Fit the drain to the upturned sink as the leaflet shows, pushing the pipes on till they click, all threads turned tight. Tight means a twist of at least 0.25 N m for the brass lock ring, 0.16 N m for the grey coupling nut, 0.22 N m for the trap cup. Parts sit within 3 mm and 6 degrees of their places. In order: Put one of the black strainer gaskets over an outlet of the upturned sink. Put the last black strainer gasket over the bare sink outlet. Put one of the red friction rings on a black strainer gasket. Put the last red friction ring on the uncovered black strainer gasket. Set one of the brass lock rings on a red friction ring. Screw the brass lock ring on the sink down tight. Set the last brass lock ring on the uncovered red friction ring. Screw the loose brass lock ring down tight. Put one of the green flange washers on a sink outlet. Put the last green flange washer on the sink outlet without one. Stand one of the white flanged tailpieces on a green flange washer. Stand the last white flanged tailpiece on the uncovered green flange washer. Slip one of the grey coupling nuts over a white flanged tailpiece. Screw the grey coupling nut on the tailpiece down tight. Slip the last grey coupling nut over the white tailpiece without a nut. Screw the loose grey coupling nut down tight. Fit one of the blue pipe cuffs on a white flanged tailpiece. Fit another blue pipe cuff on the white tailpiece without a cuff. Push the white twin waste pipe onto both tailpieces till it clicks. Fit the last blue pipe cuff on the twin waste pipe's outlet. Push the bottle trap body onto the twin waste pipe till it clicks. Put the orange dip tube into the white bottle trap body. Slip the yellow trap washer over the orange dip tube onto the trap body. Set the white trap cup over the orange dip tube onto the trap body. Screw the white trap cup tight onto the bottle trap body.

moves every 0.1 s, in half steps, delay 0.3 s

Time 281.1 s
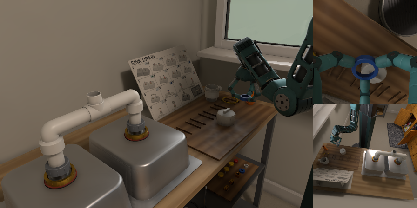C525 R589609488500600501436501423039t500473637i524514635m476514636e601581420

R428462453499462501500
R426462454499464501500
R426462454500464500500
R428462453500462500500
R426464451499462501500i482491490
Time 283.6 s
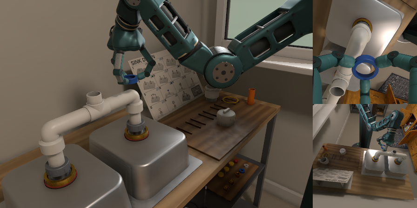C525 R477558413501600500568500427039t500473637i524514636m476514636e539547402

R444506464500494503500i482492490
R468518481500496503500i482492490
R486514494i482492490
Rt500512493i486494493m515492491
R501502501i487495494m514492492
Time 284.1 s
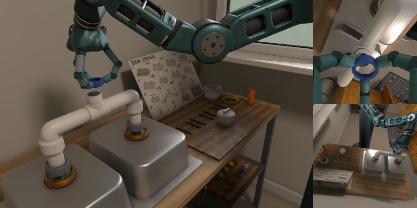C525 R458556400501600501575500434039t500473637i524514636m476514636e530529394

Ri487495494
Ri487495494
Ri487495494
R500506500i487495494
R500518500501500501500i487495494
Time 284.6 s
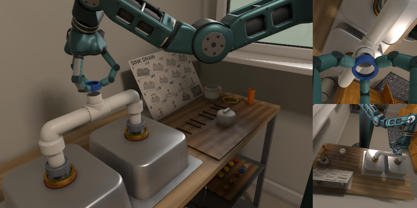C525 R457558400500600500575500434039t500473637i524514636m476514636e530529394

R500526500503500503500i487495494
R500522500i487495494
R500516500i487495494
R501516501i487495494
R501520501t500513493i485494493m515491491
R500524500t500514491i483493491m517490489
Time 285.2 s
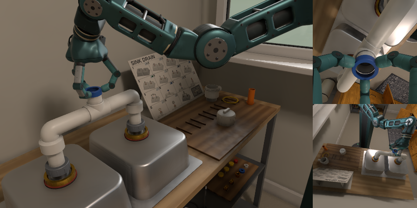C525 R457562400499600502575502434039t500473636i524514636m476514636e531532394

R500528500t500516491i482492490m519489489
R500528500i482492490
R500526500i482492490
Ri482492490
R500518500i482492491
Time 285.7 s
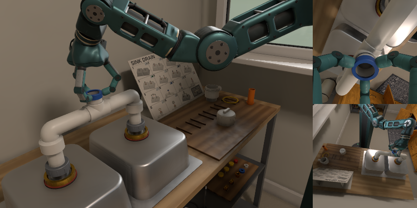C525 R457565400498600502575503434039t500473636i524514636m475514635e532533394

R500506500i482492491
R500502500t500508496i490496496m510494495
R500502500t500500499i499500500m501500500
Rt500499500i501500500m499500500
Rt500498500i501501500m499501500
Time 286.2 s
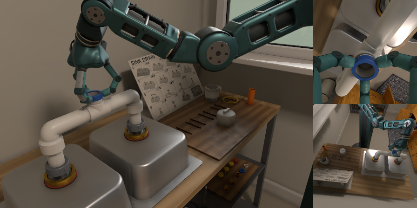C525 R457565400498600501575503434039t500473636i524514636m476514635e532534394

Rt500498500i501501500m499501500
Rt500498500i502501500m498501501
Rt500496503i505503504m496503505
Ri505503505
Ri503502503m498501502
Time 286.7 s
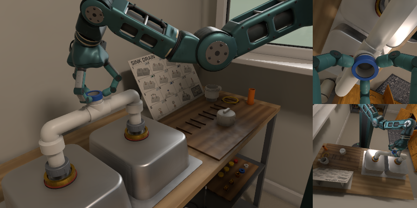C525 R457565400499600502575502434044t500470636i526515636m474515636e532533394

Rt500499500
Ri499500500
Rt500499501
hold
hold
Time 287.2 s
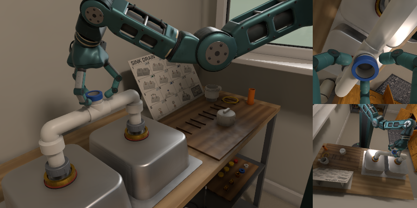C525 R457565400499600502575502434053t500466639i531518640m470517640e532534394

R500486500499500499500
R500474500
R500470500499500499500
R501474501
R501484501499500499500
hold
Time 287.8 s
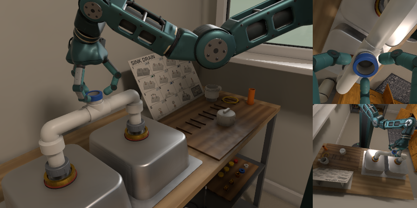C525 R457562400499600501575501434053t500465640i530517640m470517640e531532394

hold
hold
Rt500498502i502501502m498501502
Rt500487509i511506509m489507509
Rt500472513i526515513m473515514
Rt500460510i532518510m468519511
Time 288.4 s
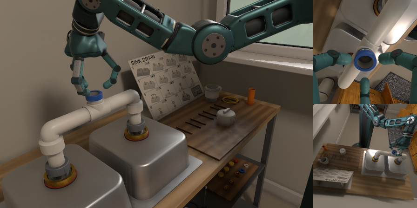C525 R457559400500600500575500434053t500465640i530517640m470517640e530529394

Rt500465503i529517504m472516504
Ri519511499m482511499
hold
hold
hold
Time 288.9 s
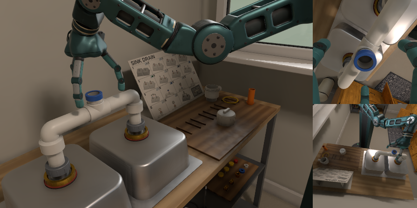C525 R457559400500600500575500434140t500420654i568539654m433538654e530529394

hold
R505480506t500510500i495497500m504498500
R514462517500504500500t500513500i490495500m509495500
R533464543500510500500i490494499m509495499
R552478569500516500500t500507499i491495499m508495499
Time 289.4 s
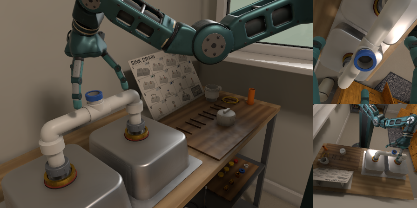C525 R457558400500600500575500434148t500416653i573542653m428542653e530529394

R563492584500520500500t500505500i491495500m509495500
R567502588500520500500t500504500i489494500m510494500
R567508588499520499500t500505500i489494500m510494500
R565512587500520497500t500507500i490494500m510494500
R565516587501520499500t500508500i489494500m510494500
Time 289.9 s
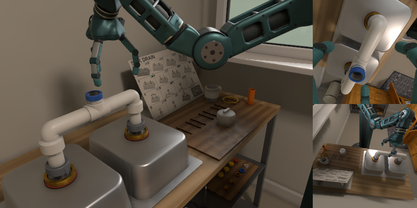C525 R469552416499600500566501425117t500432653i557533652m442533653e532535401

R565520587501520499500t500508500i496497500m510494500
R565520587500520497500t500508500i496497500m504498500
R564522585499520499500t500508500i497498500m504498500
R564524585500520500500t500508500
R564524585501520499500t500501500i495497500m505497500
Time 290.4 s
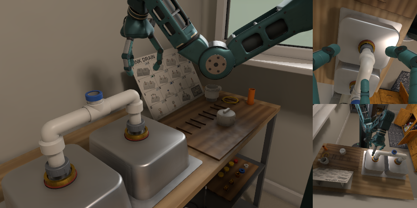C525 R487556440500600500550500414088t500443653i543525652m457525653e539546414

R564524583501520499500t500509499i485492497m515492497
R564526583501520499500t500501500i499499500m501499500
R563528584500518500500t500502500i504502500m496503500
R563528584500518500500
R563530584501520499500
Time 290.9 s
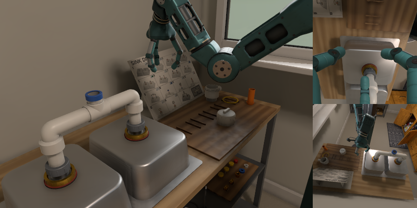C525 R505563463500600500533500406065t500454652i533519651m467519652e550554427

R563530584501520499500
R563532584500520500500
R564532583500520500500
R563532581501518499500
R561534583503518500500
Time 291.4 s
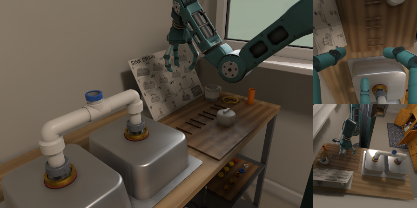C525 R522571487500600500515500401076t500453653i539523652m460523652e561558438

R560536581501518501500
R561538580500520500500
R561538580501520499500
R561540580503518500500
R560542581503518500500
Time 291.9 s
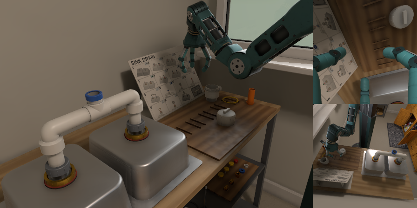C525 R540580510500600499497499400076t500453653i539523652m460523652e572559448

R558544580501518499500
R557548578500518500500
R556552577501518501500
R552556569503516500500
R544558558503514500500
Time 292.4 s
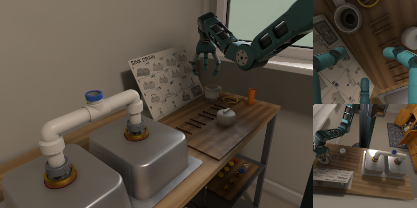C525 R556592532500600499479499402076t500453653i539523652m460523652e580556457

R527552538503508500500
R511540517503504500500
R501522504
R499506501
hold
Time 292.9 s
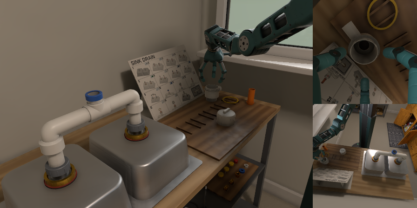C525 R568608546500600499467499405076t500453653i539523652m460523652e585546468

hold
R501518499
R502536496
R503538497
R501528499
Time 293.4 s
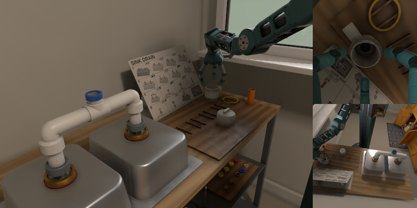C525 R568610547500600500467500406076t500453653i539523652m460523652e585546468

R500516500
hold
hold
Rt500503500i498499501m502499501
Rt500505500i496498501m504498501
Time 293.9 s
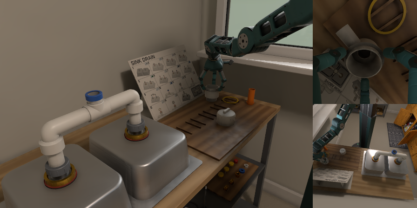C525 R568617546500600500467500406076t500453653i539523652m460523652e584544469

Rt500505500m504498500
Rt500505500i495497500m505497500
Rt500505500i495497500m505497500
Rt500501500i495497500m505497500
Rt500506499i492495498m508495498
Rt500519494i477487491m523486491
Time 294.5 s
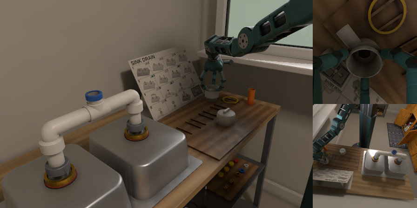C525 R568617546500600500467500406066t500459653i536521653m464521653e584544469

Rt500531488i464479481m537479481
Rt500534486i460477476m541476476
hold
hold
R499480499t500532487
R493458493500498500500
